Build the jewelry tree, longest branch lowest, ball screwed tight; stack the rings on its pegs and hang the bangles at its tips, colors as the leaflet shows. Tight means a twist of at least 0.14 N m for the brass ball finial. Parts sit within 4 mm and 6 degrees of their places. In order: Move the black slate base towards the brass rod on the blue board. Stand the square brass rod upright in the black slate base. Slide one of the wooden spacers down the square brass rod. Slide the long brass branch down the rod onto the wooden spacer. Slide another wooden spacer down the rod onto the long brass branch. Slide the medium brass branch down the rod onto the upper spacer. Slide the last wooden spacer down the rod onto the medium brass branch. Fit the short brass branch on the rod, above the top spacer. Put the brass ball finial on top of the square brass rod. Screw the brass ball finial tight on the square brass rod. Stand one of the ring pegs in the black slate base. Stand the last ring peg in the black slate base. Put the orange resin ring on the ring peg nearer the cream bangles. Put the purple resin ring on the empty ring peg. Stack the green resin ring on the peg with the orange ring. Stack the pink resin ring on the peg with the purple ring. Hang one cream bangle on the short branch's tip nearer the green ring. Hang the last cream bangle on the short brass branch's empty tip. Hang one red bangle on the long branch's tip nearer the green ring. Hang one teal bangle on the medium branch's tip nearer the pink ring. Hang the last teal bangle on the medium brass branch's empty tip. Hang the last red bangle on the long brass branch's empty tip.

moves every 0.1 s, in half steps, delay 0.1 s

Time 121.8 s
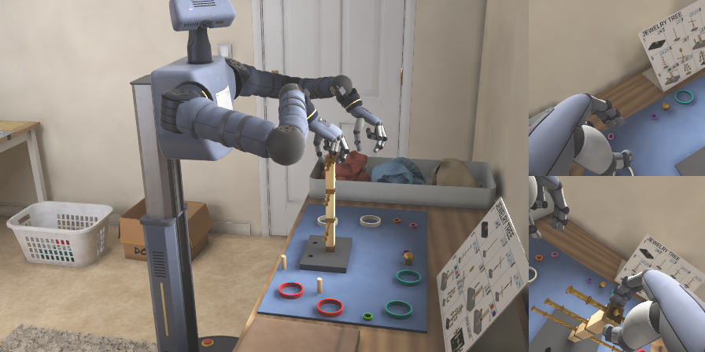C520 R541638651503600510597500476034t514523624i523571625m507571625r490542558l479541552e507603573 L576644691490596472406500533038t515479625i524427626m506427625r490460566l478461560e523616785

Rr500499504l500499505
Rt500499500r499500504
Rl500500503
Rr500500502
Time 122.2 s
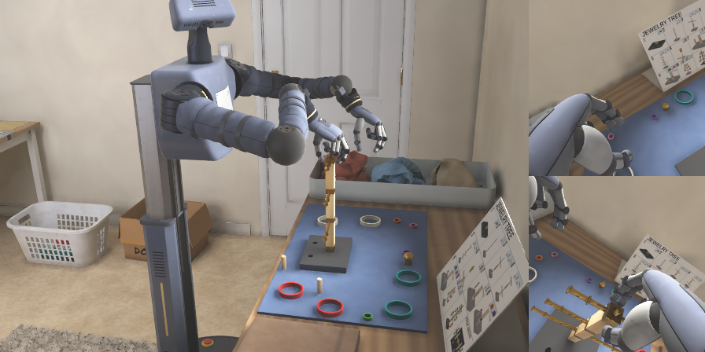C520 R542638651503599510597500476036t515521624i524573625m507572625r490541563l479539558e507603573 L576644691490596472406500533038t515479625i524427626m506427625r490460566l478461560e523616785

Rr500500502
R500498500
R502478497r500499501
R508456493499498502500t500496500i500504500m500504500
R535450487497492500500r500499501
